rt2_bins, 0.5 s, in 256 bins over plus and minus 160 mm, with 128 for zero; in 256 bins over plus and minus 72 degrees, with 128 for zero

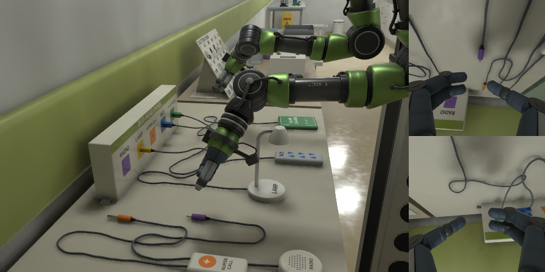R 459 -285 144, 54 0 -84, 0 100 0, 36, tips 0 -27 129, 12 26 130, -12 26 131. L 388 301 94, 45 -1 -89, 2 100 0, 32, tips 0 25 130, 12 -24 130, -12 -24 131. Base. Camera 205 1013 523, 21 -90 -39, -98 -22 -3

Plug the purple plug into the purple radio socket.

0 128 128 128 128 128 128 182 128 128 128 128 128 128 128 128 128 127 129 125 127 128 128 190 128 128 128 128 128 128 128 128 128 128 128 128
